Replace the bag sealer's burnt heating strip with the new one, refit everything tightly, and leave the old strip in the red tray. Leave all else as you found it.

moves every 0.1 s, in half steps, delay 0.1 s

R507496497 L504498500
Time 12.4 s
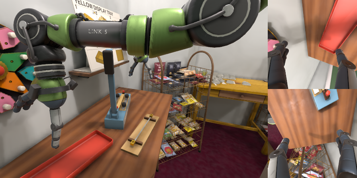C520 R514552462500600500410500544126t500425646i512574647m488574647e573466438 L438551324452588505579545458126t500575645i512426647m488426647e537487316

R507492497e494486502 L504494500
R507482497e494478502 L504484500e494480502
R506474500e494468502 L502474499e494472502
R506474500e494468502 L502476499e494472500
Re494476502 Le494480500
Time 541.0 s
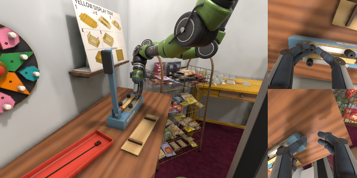C520 R512563464500600500575500566029t500477645i512522647m488522647e598505429 L508572423503600505460506408013t500516645i512485646m488485646e551489364

L500498500501636502500
L500498500501636502500
L500498500501636504500
L502498501501634504500
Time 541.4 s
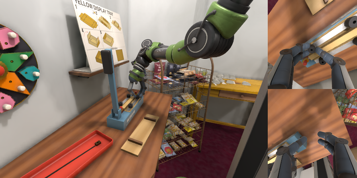C520 R512563464500600500575500566029t500477645i512522647m488522647e598505429 L508572424507600501407507464013t500516645i512485646m488486646e557496354

L502498501503634503500
L502498499502634501500
L502498499502628501500
L502496499503590503500
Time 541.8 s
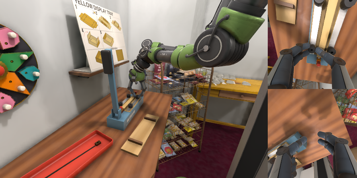C520 R512563464500600500575500566029t500477645i512522647m488522647e598505429 L508572424506600497409507540014t500516645i512485646m488486646e561501344

L500496500503548503500
hold
hold
hold
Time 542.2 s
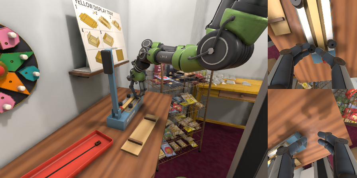C520 R512563464500600500575500566029t500477645i512522647m488522647e598505429 L508572424503600496425505566013t500516645i512485646m488486646e562503340

hold
L501498496500492500500t500495498i500504499m500504499
L503498495500480500500t500501500i500501500m500501500
L503498495500450500500t500502500i500499500m500499500
L503498495500422500500t500503500i500497500m500497500
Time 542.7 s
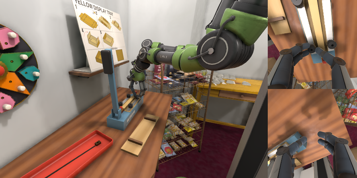C520 R512563464500600500575500566029t500477645i512522647m488522647e598505429 L508572424504600496422505563015t500517645i512485646m488485647e562503340

L501498496500396500500t500503500i500496500m500496500
L501498496500382500500i500496500
L501498498501372502500t500502500
L501498498501370502500m500498500
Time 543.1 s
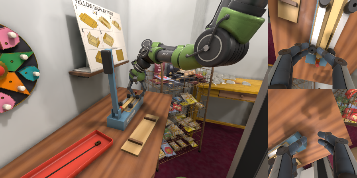C520 R512563464500600500575500566029t500477645i512522647m488522647e598505429 L508572423506600499401506514022t500521645i512481646m488481647e561501345

L499498498499368502500i500499500
L501496498498368501500i500499500
L501496498498368501500m500499500
L501496496500368500500i500499500
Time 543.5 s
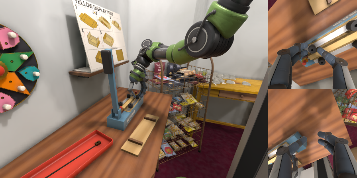C520 R512563464500600500575500566029t500477645i512522647m488522647e598505429 L508572424505600503420506441025t500522645i512480646m488480647e557495356

L501496496500370500500
L503496495498370501500
L503498497498370501500
L503498497498368501500
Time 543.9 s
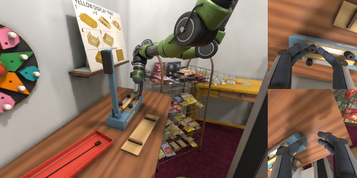C520 R512563464500600500575500566029t500477645i512522647m488522647e598505429 L508571424501600506484506401025t500522645i512479646m488479647e550488365

L501498496500368500500
L501496496500368500500
L501496496499370498500
L503496497499370498500
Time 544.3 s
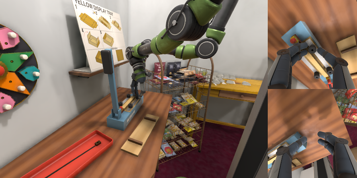C520 R512563464500600500575500566029t500477645i512522647m488522647e598505429 L509571424496600504558506419025t500522645i512479646m488479647e544484367

L504498499502370499500
L503498497502368499500
L501498498502368499500
L501498498502368499500
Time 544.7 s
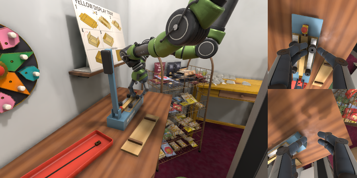C520 R512563464500600500575500566029t500477645i512522647m488522647e598505429 L509571424494600501598506482025t500522645i512479646m488479647e544489360

L501498498502368499500
L501498498502368499500
L501498498502370499500
L502498499502370499500
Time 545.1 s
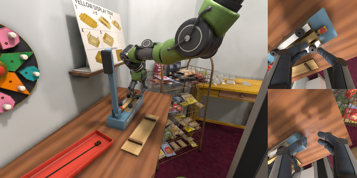C520 R512563464500600500575500566029t500477645i512522647m488522647e598505429 L508571424495600496582506556025t500522645i512479646m488479647e549496349

L502498499502370499500
L502498499502370499500
L501498498502370501500
L499496498502378501500
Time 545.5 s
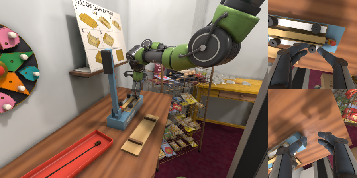C520 R512563464500600500575500566029t500477645i512522647m488522647e598505429 L508571424499600494520506598025t500522645i512479646m488479647e557501341

L502496499502412501500
L501498502502452501500
hold
L502500499
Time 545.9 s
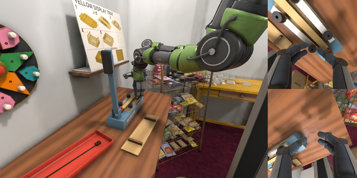C520 R512563464500600500575500566029t500477645i512522647m488522647e598505429 L508571424502600495464505593025t500522645i512479646m488479647e561503339

hold
hold
Lt500495500i500504500m500505500
hold
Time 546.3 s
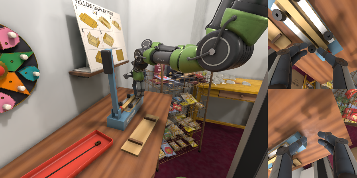C520 R512563464500600500575500566029t500477645i512522647m488522647e598505429 L508571424502600495462505592025t500522645i512479646m488479647e561503339

Li500504500m500505500
Lt500495500i500504500m500505500
Lt500501500i500504500
Lt500497499i500501500m500502499
Lt500494498i500502499m500505498
Lt500492497i500503498m500506497
L501498498500510500500t500492497i500504498
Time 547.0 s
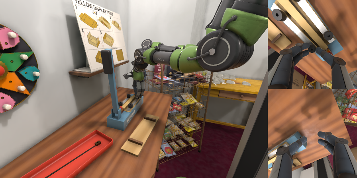C520 R512563464500600500575500566029t500477645i512522647m488522647e598505429 L508571424502600495462505593015t500517645i512484646m488484647e561503339

L501498498500534500500t500492497i500505499m500507498
L501498496500564500500t500492497i500505499
L501498496499596498500
L503498495500618500500t500491497
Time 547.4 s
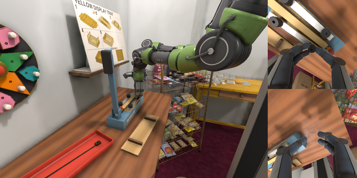C520 R512563464500600500575500566029t500477645i512522647m488522647e598505429 L508571424500600494485506599014t500517645i512485646m488485647e560503339

L503498497500632500500t500490496i500505498m500507497
L501498498502636499500t500488496m500507497
L501498498501638498500
L501498496501636498500t500489496i500506498
